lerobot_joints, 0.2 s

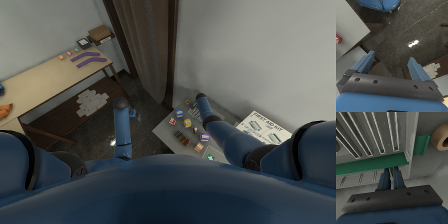R joints 6 31 36 -20 -50 50, 637 -330 40, 29 -29 -91, 71 70 0, 13. L joints 5 0 112 0 -110 -5, 435 247 196, 4 1 -100, 0 100 1, 94. Torso joints 831. Base. Camera 95 -2 938, 47 -1 -88, -3 -100 0
{"right_j1.pos": 5.7, "right_j2.pos": 31.0, "right_j3.pos": 35.6, "right_j4.pos": -20.0, "right_j5.pos": -49.5, "right_j6.pos": 50.2, "right_grip.pos": 14, "left_j1.pos": 4.8, "left_j2.pos": 0.4, "left_j3.pos": 111.8, "left_j4.pos": -0.2, "left_j5.pos": -110.1, "left_j6.pos": -4.9, "left_grip.pos": 100, "t1.pos": 831.3, "forward.pos": 0.0, "left.pos": 0.0, "turn_left.pos": 0.0}

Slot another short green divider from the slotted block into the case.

{"right_j1.pos": 5.7, "right_j2.pos": 27.5, "right_j3.pos": 46.1, "right_j4.pos": -18.3, "right_j5.pos": -56.0, "right_j6.pos": 47.4, "right_grip.pos": 14, "left_j1.pos": 4.9, "left_j2.pos": 0.4, "left_j3.pos": 111.9, "left_j4.pos": -0.2, "left_j5.pos": -110.1, "left_j6.pos": -4.9, "left_grip.pos": 100, "t1.pos": 831.4, "forward.pos": 0.0, "left.pos": 0.1, "turn_left.pos": 0.0}
